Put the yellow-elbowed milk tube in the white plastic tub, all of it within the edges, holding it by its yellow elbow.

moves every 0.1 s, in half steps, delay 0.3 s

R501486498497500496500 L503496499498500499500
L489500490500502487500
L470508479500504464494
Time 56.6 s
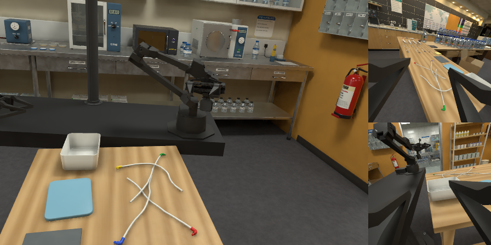C523 R380591466599509513514483402066 L519572483473508404404504528066

L452512470501508443500
L444510469498512430500
L441508469497516428500
L445504471498518426496
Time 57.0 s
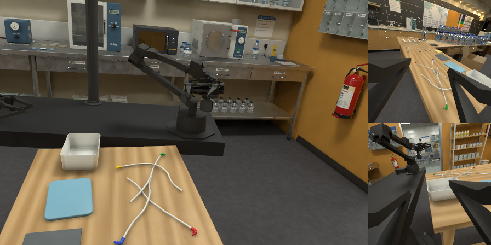C523 R380591466599509513514483402066 L516574480473514405406517529060

L452498475495518431500
L458492477494518439500
L463492480495518446500
L468496480499518451500
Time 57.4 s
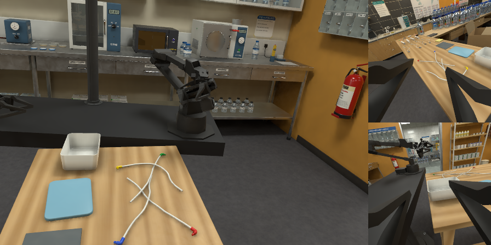C523 R380591466599509513514483402066 L509577476472525407419546536056

L470496479499518451496
L468496478497520447500
L464500478497526441500
L463502475497528437500
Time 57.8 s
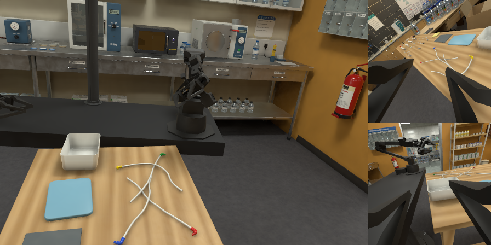C523 R380591466599509513514483402066 L503578474473533410441568543052

L463502475497530432496
L454504471499540420500
L447510468498554403495
L440516464500566394500
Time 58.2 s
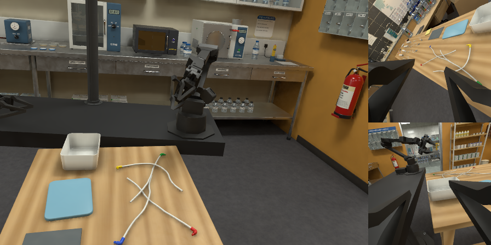C523 R380591466599509513514483402066 L499580471472542414470582549048

L437518461500574389496
L434520462502580394500
L433520463504584400496
L434524462506588405500
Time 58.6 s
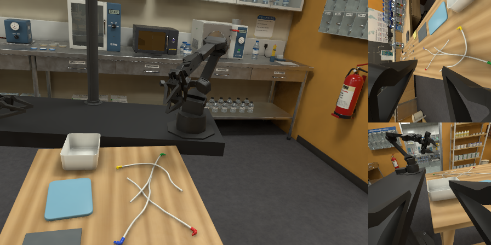C523 R380591466599509513514483402066 L492583467473555421524583550039

L436526462507592412500
L437530461509596418500
L437532461511600423500
L434536462510604429500
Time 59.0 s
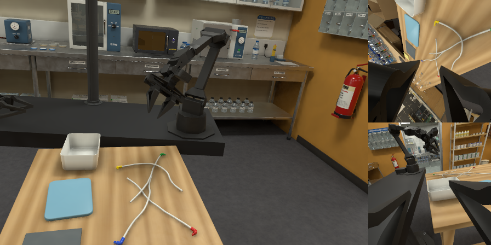C523 R380591466599509513514483402066 L481588461476574437587544519035

L433540463512608435500
L433550463513612442500
L433560463513614446500
L438570468512602457500
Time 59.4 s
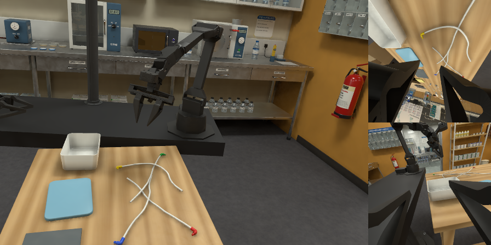C523 R380591466599509513514483402066 L472595456480587455594504465035

L447576472511584468500
L459572478507556481500
L475562483
L484540488
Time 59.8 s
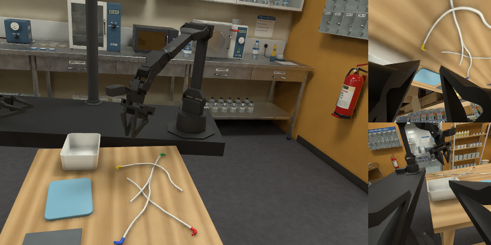C523 R380591466599509513514483402066 L464604452483594471561487422035

hold
L492504494
hold
L495498497
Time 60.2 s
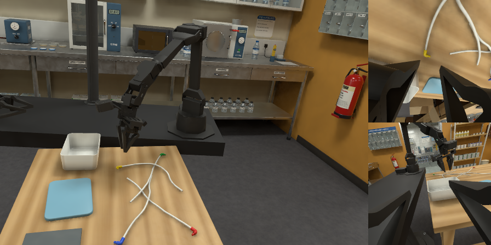C523 R380591466599509513514483402066 L461615450485596477545486412035

L489514499499498502500
L484534501501494503500
L483556503501492503500
L487568505501494503500
L490564502
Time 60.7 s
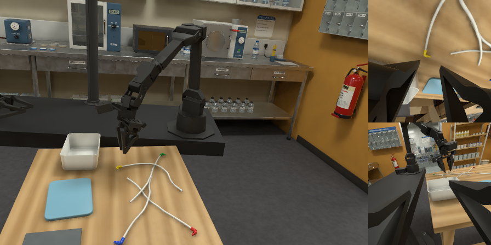C523 R380591466599509513514483402066 L461615450484596476545486412035

L496554500499498502485
L498540499
L498530499
hold
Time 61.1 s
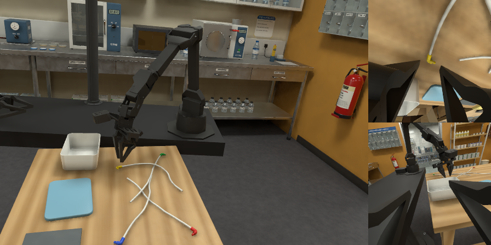C523 R380591466599509513514483403066 L459625450484596477549487414035

L500510500
L499508502500500500480
hold
hold
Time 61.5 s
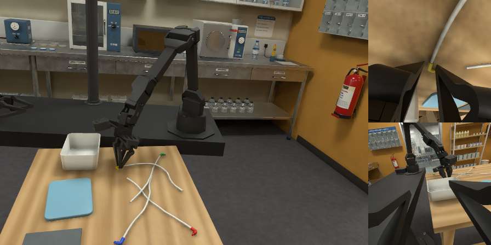C523 R380591466599509513514483403066 L458629450484596476549487414020

hold
L502488501
L502466501
L498430499501496503500
L491388496498490508500
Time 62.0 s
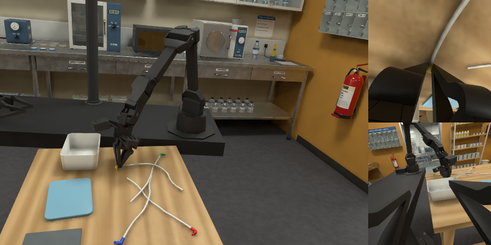C523 R380591466599509513514483403066 L458630450483596476549487414007

L478338485495474520500
L472308480495456529500
L465294481499442535500
L461288484503432539500
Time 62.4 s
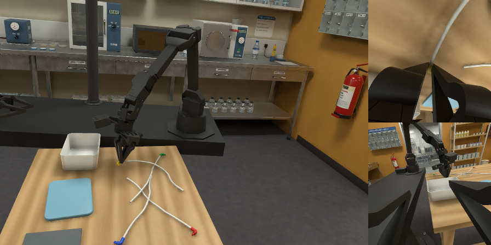C523 R380591466599509513514483403066 L459624452485597480551490415007

L456290485506426543500
L452292488510422545500
L450294489511422545500
L452294490511422545500
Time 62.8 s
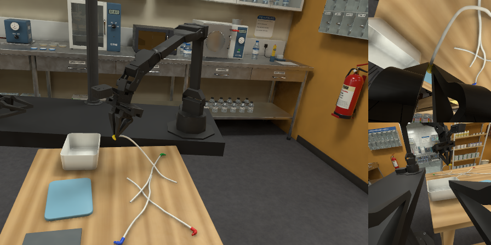C523 R380591466599509513514483403066 L454599450478595477577502436007

L444296491514424545500
L435302491516426541500
L422328487517436535500
L411366482516446526500
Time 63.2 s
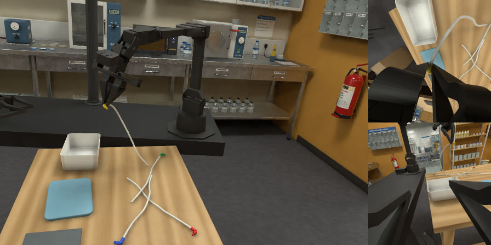C523 R380591466599509513514483403066 L446569447468591474595528483007

L409408481514460518500
L413440482510470511500
L426466487507480508500
L441482489504486506500
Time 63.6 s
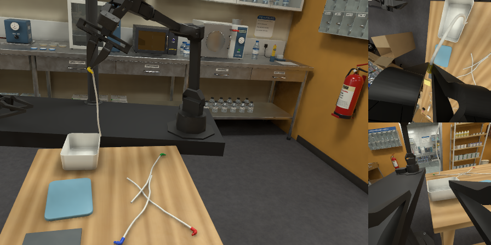C523 R380591466599509513514483403066 L434546445463588471589543518007

L463488493
L479488497
hold
hold
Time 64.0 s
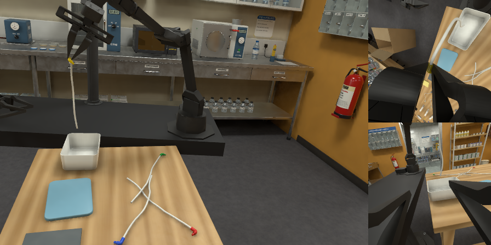C523 R380591466599509513514483403066 L423544442464589472585544529007

hold
hold
hold
hold
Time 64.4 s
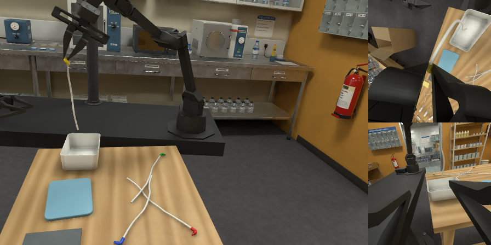C523 R380591466599509513514483403066 L422544442464589472585544529007

hold
hold
hold
hold
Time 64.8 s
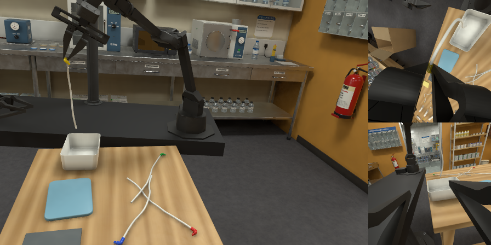C523 R380591466599509513514483403066 L422544442464589472585544529007

hold
hold
hold
hold
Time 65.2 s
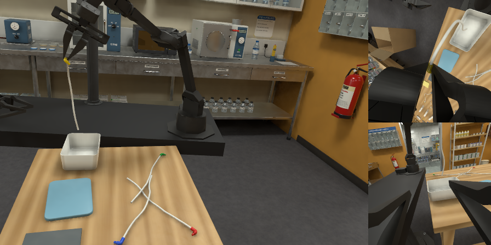C523 R380591466599509513514483403066 L422544442464589472585544529007

hold
hold
hold
hold
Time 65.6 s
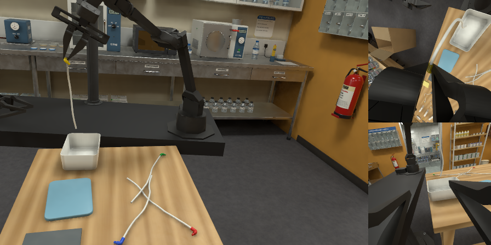C523 R380591466599509513514483403066 L422544442464589472585544529007

hold
hold
hold
hold
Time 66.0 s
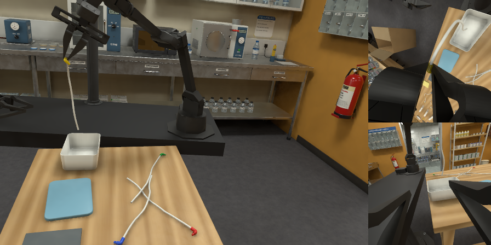C523 R380591466599509513514483403066 L422544442464589472585544529007

hold
hold
hold
hold
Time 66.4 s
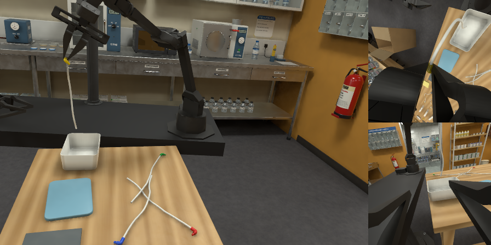C523 R380591466599509513514483403066 L422544442464589472585544529007

hold
hold
hold
L504500491496502500500
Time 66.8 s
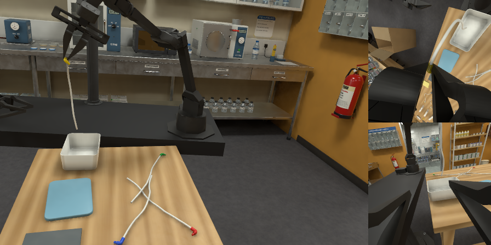C523 R380591466599509513514483403066 L422544442464589472585544529007

L510518480494506499500
L518544462493512497500
L527560453492516494500
L531568450490518493500
L527572453487520494500
L522578459487520494500
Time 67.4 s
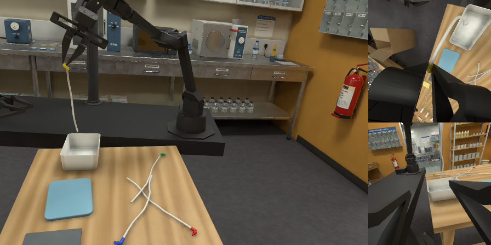C523 R380591466599509513514483403066 L423551438465590473587542525007

L517582468487520494500
L514584489489518495500
L514588509492518494500
L512582535494514495500
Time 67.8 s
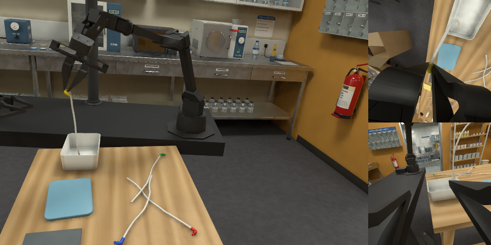C523 R380591466599509513514483403066 L426565431468591473592537515007

L511568554493512497500
L506554570491510500500
L499550575491508500500
L487552569493506501500
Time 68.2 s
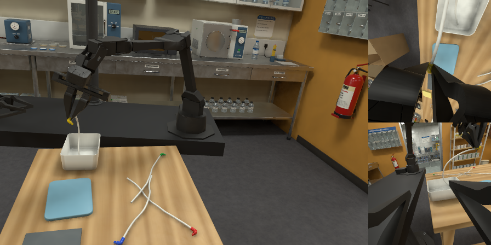C523 R380591466599509513514483403066 L428588432472593476595530505007

L476556559495504502500
L467556546495502502500
L463562531497500501500
L467578517500498500500
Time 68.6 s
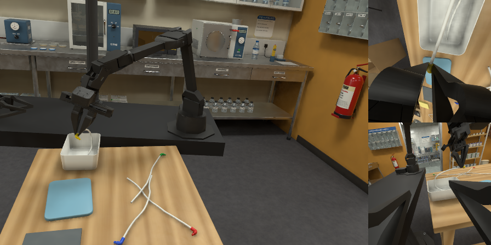C523 R380591466599509513514483403066 L429601441474594477596527502007

L474592508501498498500
L485586499501496498500
R501488498 L491572496
L495554496
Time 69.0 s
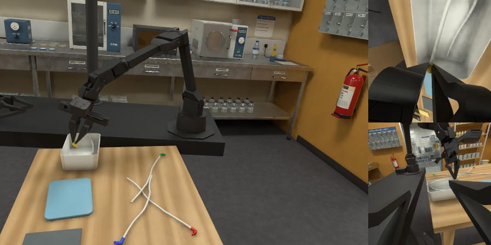C523 R380591466599509513514483403066 L424612447474593476596528501007

L495536496499498502500
L497520496
hold
hold
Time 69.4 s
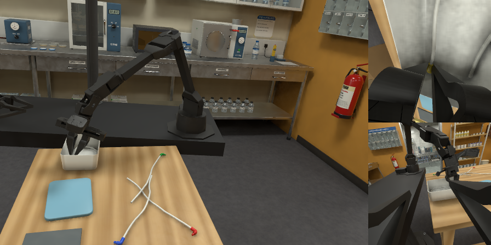C523 R380591466599509513514483403066 L422624447475594476596526503007

hold
L498502499
L499504497499500502519
L499506497
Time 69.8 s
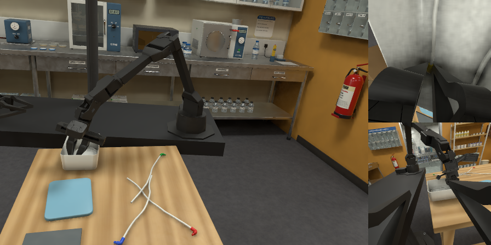C523 R380591466599509513514483403066 L422627447475594476596527504007

hold
hold
L501496498
L499474497
L496442494
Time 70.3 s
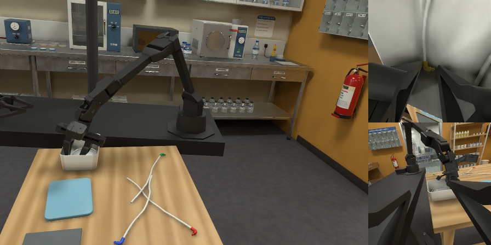C523 R380591466599509513514483403066 L422628447475594476596527503026

L495392491
L495340487496500503508
L501298494
L514284509490500511516
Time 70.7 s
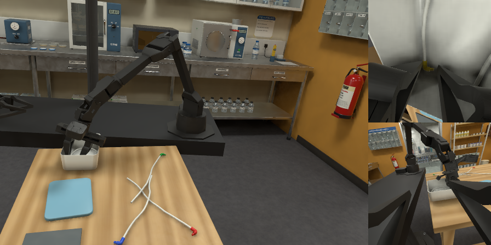C523 R380591466599509513514483403066 L422628447476594477597526504026

L533308529
L544342541490500511506
L547380545
L542414542
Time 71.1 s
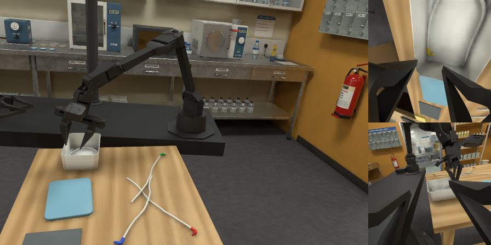C523 R380591466599509513514483403066 L423610448479596480597523504044

L530436530
hold
hold
hold
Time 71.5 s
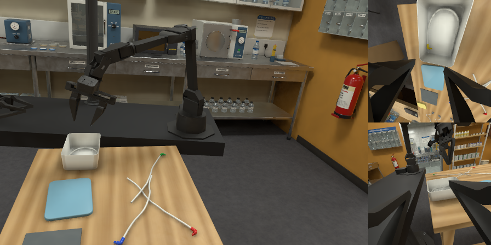C523 R380591466599509513514483403066 L430594454477595478597525504050

hold
hold
hold
hold
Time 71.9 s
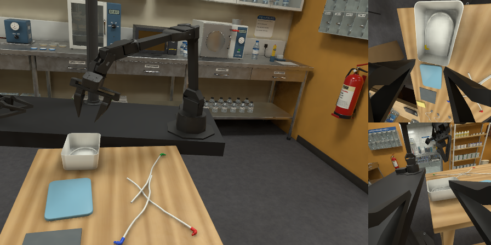C523 R380591466599509513514483403066 L432592455477595478597525504050

hold
hold
hold
hold
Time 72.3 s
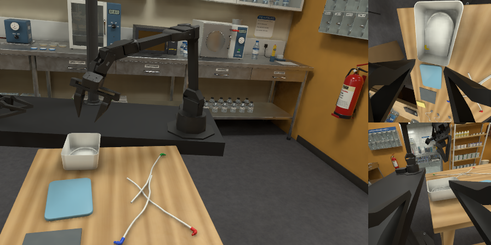C523 R380591466599509513514483403066 L432592456477595478597525504050

hold
hold
hold
hold
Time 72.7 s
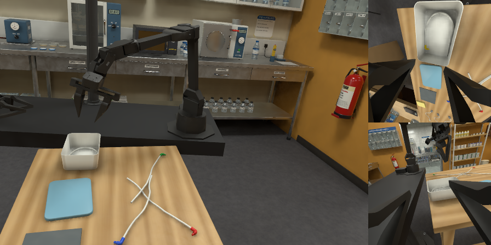C523 R380591466599509513514483403066 L432592456477595478597525504050

done
